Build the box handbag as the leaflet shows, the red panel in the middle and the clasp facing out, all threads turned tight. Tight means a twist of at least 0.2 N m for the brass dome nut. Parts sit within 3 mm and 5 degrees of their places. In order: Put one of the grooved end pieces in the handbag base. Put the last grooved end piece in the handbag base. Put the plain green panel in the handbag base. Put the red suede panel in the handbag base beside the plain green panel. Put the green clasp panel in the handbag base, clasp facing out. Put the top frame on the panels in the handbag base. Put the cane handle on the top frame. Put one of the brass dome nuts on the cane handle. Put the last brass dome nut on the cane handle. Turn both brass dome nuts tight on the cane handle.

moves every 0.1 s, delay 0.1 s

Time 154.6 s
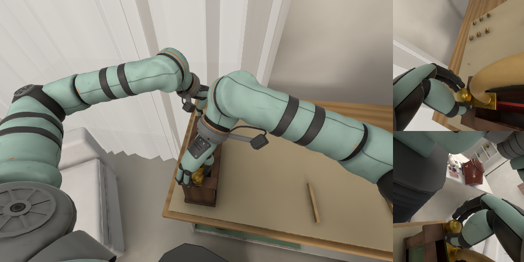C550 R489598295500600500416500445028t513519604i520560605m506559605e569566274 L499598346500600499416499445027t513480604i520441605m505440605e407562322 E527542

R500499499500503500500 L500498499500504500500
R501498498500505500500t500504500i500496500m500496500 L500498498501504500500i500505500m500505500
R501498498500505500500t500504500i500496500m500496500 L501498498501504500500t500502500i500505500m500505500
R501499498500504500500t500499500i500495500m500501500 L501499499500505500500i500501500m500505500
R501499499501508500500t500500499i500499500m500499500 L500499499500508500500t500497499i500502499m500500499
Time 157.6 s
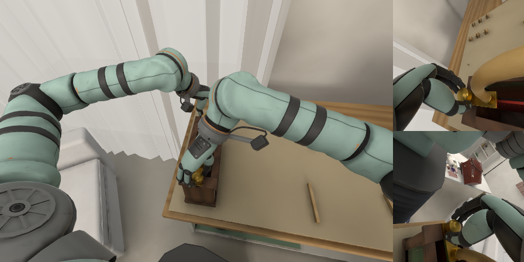C550 R490598295499600500415500447022t512522605i520556606m506556606e570566274 L499598346501600500415500448020t513477605i520444606m505445605e406561322 E527542

R501499498500505500500t500505500i500498500m500499499 L501498498500505500500t500501500i499500500m501504500
R501499499500505499500t501504499i500498500m500497499 L501498499500505500500t500497499i500503499m501500500
R501499499500508499500t502509498i499496499m499494498 L500499498500508500500t501492498i499505499m500502499
R501499499500524500500t502513496i499493498m499491497 L500499498500524501500t501489497i499506498m500503498
R501499499500542500500 L500499498500542501500
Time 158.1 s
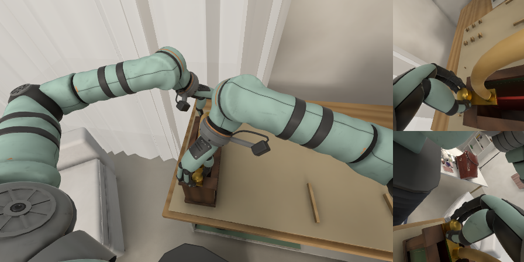C550 R490598295500600500406500467018t513524605i520554606m505556606e574566272 L499598346500600499405499467019t513476604i520444606m505445605e406562322 E527542

R501499499500550500500t501514496i498492498m500490497e526493491 L501499498500550500500t501490497i499508498m500505498e516516506
R501498500501551500500 L501498498500551499500t501489497
R501498499501551500500e511483498 L500498498500551499500t502488497i499509498m499506498
R502499499500551501500 L500498497500551500500i499508498
R502499500500551501500 L500498497501551500500
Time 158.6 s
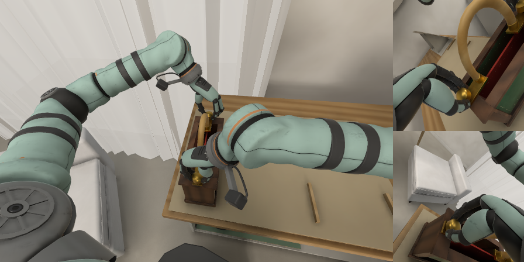C550 R489598295501600500414501551018t514525605i520554606m506555606e582559270 L498598346500600499414501551018t511475604i520445606m505445605e415567326 E527542

R502498499501548500500t499510497i499493498m500493497 L500498498501547500500t502491497i499506498m500505498
R501498499501532500500t499504499i500498499m500498499 L500498498500531501500t501497499i500502499m501501499
R501498500501514500500t499500500i500501500m500501500 L500498498500513501500t499500500i500499500m501499500
R501498499501502499500t499500500i500502500m500502500 L500498498501502501500t500501500i500498500m500498500
R501499499500494499500t499499500i499502500m500503500 L500498498501494501500t500501500i500497500m500498500
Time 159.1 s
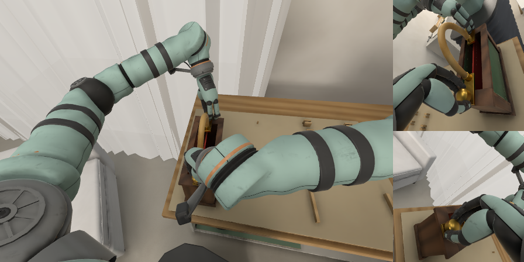C550 R489598295500600500456500590021t515522605i521555606m506556606e575549273 L498598346501600499457501590021t511478604i520444605m505444605e431565330 E527542

R500499499500479500500t499499500i499502500m500503500 L500498498500478500500t500501500i500497500m500497500
R500499499500464500500t500497500i500504500m500504500e520525491 L501498498500464500500t500501500
R501498498500458500500t500497499 L500499499500458500500m500499500
R501498498500456501500t500497499 L500499499500456500500
R500498499500456501500t499499500e503518497 L500498499500456500500i500499500
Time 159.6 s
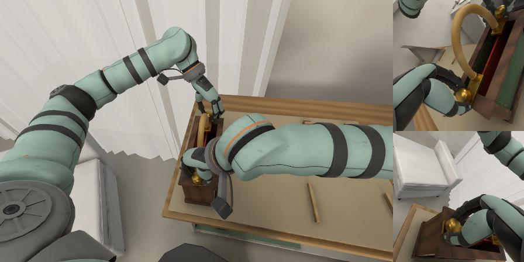C550 R490598295501600500411501546029t514519604i520560606m506561606e582558269 L498598346499600500412500547026t511480604i520441605m505441605e416567326 E527542

R500499499500456501500t499501500i500500499m500499499 L500498499500456500500t501500500
R500499498500457500500i500499499 L500498499500456499500t501501500
R500498498500457500500i500499500 L501498499501456499500t501501500m501499500
R500498499500457501500 L501498498501456499500t501501500i500501500e492491496
R501499499500459501500 L501498498500460499500
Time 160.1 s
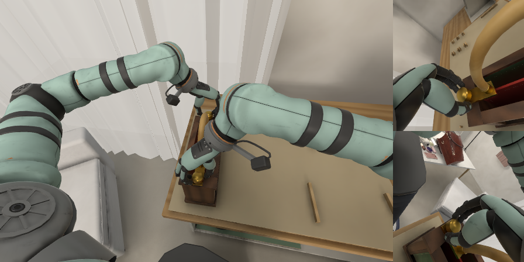C550 R490598295500600500404500473028t513519604i520560605m506559605e577563271 L498598346499600500404499473027t512480604i520440605m505441605e406562322 E527542

R500499498500475500500 L500497499500475499500
R500499498501492500500
L501498498
R501498499500500499500
hold
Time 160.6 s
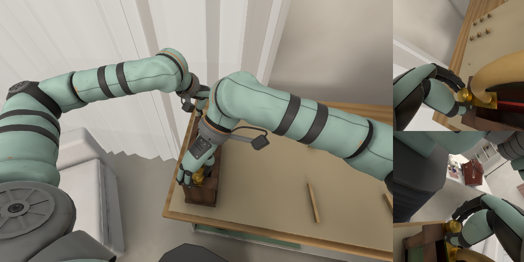C550 R490598295500600500417500445028t513519604i520559606m506559605e569563274 L499598346500600499416500445027t512481604i520441605m506441605e406560322 E527542

hold
R500499498500502500500t500502500i500496500m499498500 L500499499500502500500t500498500i500503500m500502500
R501499498500504500500t500505500i500494500m499495500 L500499498500504500500t500495500i500506500m500505500
R501499499501505500500i500494500 L501498498500504500500
R501499499501505500500t499504500i500494500m500495500 L501498499500504500500t500496500i500501500m500505500
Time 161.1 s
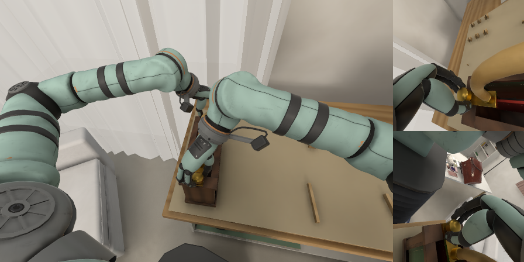C550 R490598295500600500414500449021t513523605i520555606m505556605e571563274 L499598346500600499414500449021t513478604i520444606m506444605e406560322 E527542

R501499499500504500500t499500500i500498500m500499500 L500498498501505500500t500501500m500505500
R501499499500508500500t500505499i499496499m500497499 L500498498501508500500t500498499i499504499m500501499
R501499499500525500500t501511497i498494498m500495498 L501499498500524501500t501493498i499507498m500503498
R501499499500542500500t502513496i498492497m500493497e525499491 L501499498500542501500t501488497i499509498m499505498
R501499500500549500500 L500498498500549500500t501487497i499509498m499506498
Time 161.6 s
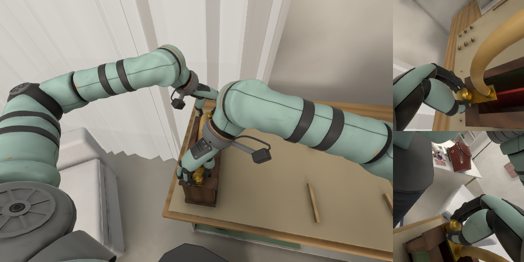C550 R490598295501600500403501476018t513524604i520554606m505556605e575563272 L499598346499600500403499476019t512477604i520444606m506445605e406561322 E527542

R501498500500551500500e518484494 L500498498500551499500
R501498499501551500500 L500499498500551500500t502488497
R501498499501551501500t500511497 L500499498500551500500
R501498500501551501500e488479506 L500498498500551500500
R501498500501548501500t500508497i499494498m500496498 L500498498500548500500t502491498i499506498m501505498
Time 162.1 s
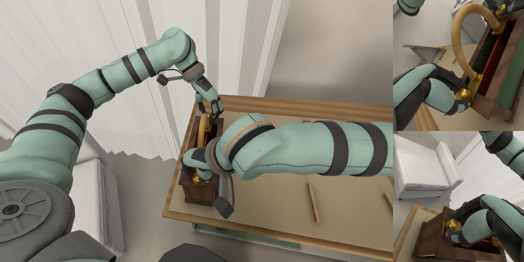C550 R490598295500600499425501567018t514524604i520554606m505555605e581554270 L498598346501600499426501567017t512475604i521446606m504445605e419566327 E527542

R501498500501532500500t500503499i500498499m500499499 L500498498501531500500t501497499i500502499m500502499
R501498499501513500500t499500500i500501500m500501500 L500498497501512501500t501500500i500499500m500499500
R501498499500502500500i500502500m500502500 L500498497t500501500i500498500m500498500
R501498499500494500500t499500500i500503501m500503501 L500498498500494501500t500501500i500497500m500498500
R501499498500479499500t500499499i500503500m500503500 L500499498500478501500t500501500i500497500m500498500
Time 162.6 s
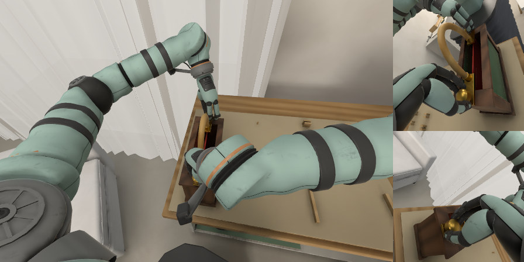C549 R490598296499600500455500589022t514522605i521556606m506556605e575547273 L498598346501600499456501590022t511478605i521444606m504444605e430564331 E527542

R500499498500464499500 L501499499500464501500t500502500i500497500m500497500
R500498499500458500500t500499500m500501500 L500498499500457500500m500498500e468508490
R500498499500456501500 L500498499501456500500t501501499
R500499498500456501500t499500501i499502500e504521497 L500498499501456500500t501500500i500498500
R501498499500456501500t499500500i499501500 L500498499500456499500i499499500
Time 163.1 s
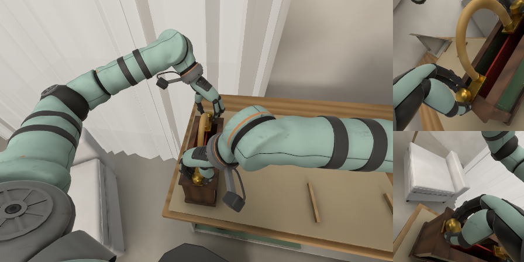C550 R490598295501600500405501531026t514520604i520559606m506559605e582556270 L498598346499600500405499531027t512480604i521441606m504441605e413565325 E527542

R500498498500456501500t499499500 L500498499500456499500m501500500
R500498498500456500500 L500498499500456499500
R500499498500457500500t499499500 L500498498501456499500i500501500
R500499499500460500500t499502500i500496500m500498500 L501498498501460499500t501497500i500504500m500503500
R500498499500477500500t499505500i500494500m500496500 L501498498500477499500t501495500i500506500m500505500
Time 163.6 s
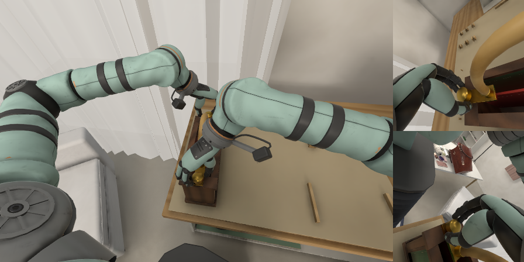C550 R490598295500600500412500452026t513520604i520559606m506558605e572562274 L498598346500600500412500452025t512479604i520441606m505441605e405558322 E527542

R500498498500495500500i500494500m500496500 L501497499500495500500i500506500m500505500
R501499498500503500500t500502500i500494500m500495500 L501498499500503500500t500496500i500502500m500505500
R501499499500505500500t500501500i500498500m499500500 L500498498500505500500t500501500m500505500
R501499499500505499500t501506499i500497499m500498499 L500498498500505500500t500496499i500504499m500501499
R501499499500508499500t501511497i499495498m500496498 L500499498500508500500t501491498i499507498m500503498
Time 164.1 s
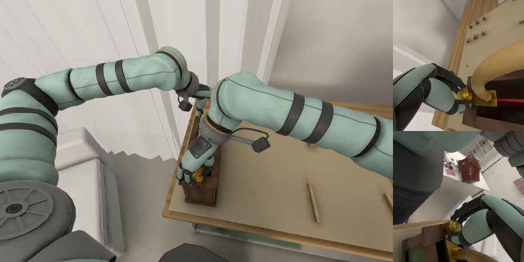C550 R490598295499600500413499451021t512522605i520554606m505556605e571562274 L498598346500600499413500451020t513478605i520444606m505446606e405558322 E527542

R501499499501525500500t502514496i499493497m500493497 L500499498500525500500t501486496i499510497m500506497e501509500
R501499499501542500500t501512496e526497490 L500499498500542500500
R501499499500549500500t501512497i498491498m499492498 L501499498500549500500
R501498500500551500500e518480493 L500498498500551500500
R501498500500552501500 L500498497500552499500
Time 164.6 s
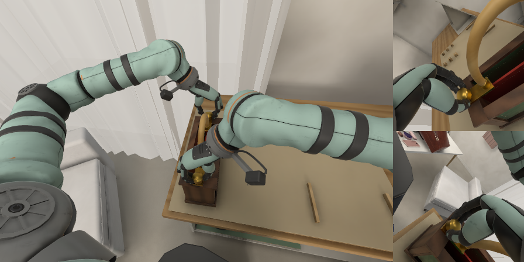C549 R490598295501600500401501514018t513525604i520554606m505556605e580559270 L498598346500600499401500514017t512475604i521445606m505446605e408563324 E527542

R501499500501551501500 L500498497500551499500t503488496m500507497
R501499500501551500500 L500498497501551500500
R502498500501549500500t499510497i499493498m500495498 L500498497501548501500t503490498i498506499m500505498
R502498500501532500500t499504499i500498499m500499499 L500498498501531501500t501496500i499502500m500502500
R501498499501513500500t499500500i500501500m500501500 L500498498501513501500t500499500i500499500m500499500
